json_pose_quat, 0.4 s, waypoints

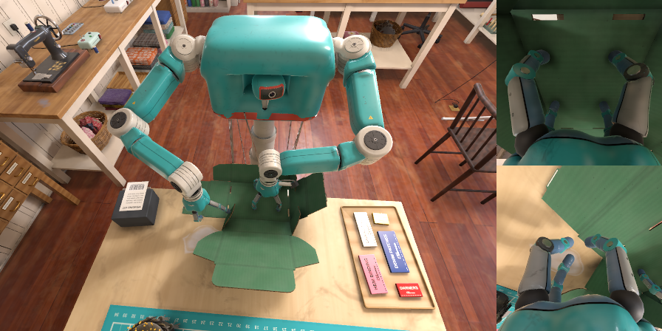R 467 -201 952, -1 1 -100, 1 100 1, 101, tips 0 -20 123, 20 0 123, 0 94 109, -20 0 123. L 382 24 914, 0 0 -100, 71 70 0, 106, tips 0 60 123, 60 0 123, 0 -60 123, -61 0 123. Base. Camera 788 0 1683, -58 -6 -81, -7 100 -2
{"right": {"position": [0.467, -0.201, 0.952], "rotation": [0.003, -0.004, -1.000, -0.006], "gripper": 0.101, "thumb": [0.000, -0.020, 0.123], "index": [0.020, 0.000, 0.123], "middle": [0.000, 0.094, 0.109], "ring": [-0.020, 0.000, 0.123]}, "left": {"position": [0.382, 0.024, 0.914], "rotation": [0.001, -0.387, -0.922, 0.000], "gripper": 0.106, "thumb": [0.000, 0.060, 0.123], "index": [0.060, 0.000, 0.123], "middle": [0.000, -0.060, 0.123], "ring": [-0.061, 0.000, 0.123]}, "base": [0.000, 0.000, 0.000]}

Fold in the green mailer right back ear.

{"right": {"position": [0.471, -0.202, 0.951], "rotation": [0.004, -0.002, -1.000, -0.006], "gripper": 0.107, "middle": [0.000, 0.101, 0.103]}, "left": {"position": [0.383, 0.026, 0.904], "rotation": [0.004, -0.386, -0.923, 0.001], "thumb": [0.000, 0.060, 0.124], "index": [0.056, 0.000, 0.124], "ring": [-0.062, 0.000, 0.124]}, "base": [-0.001, 0.000, 0.000]}
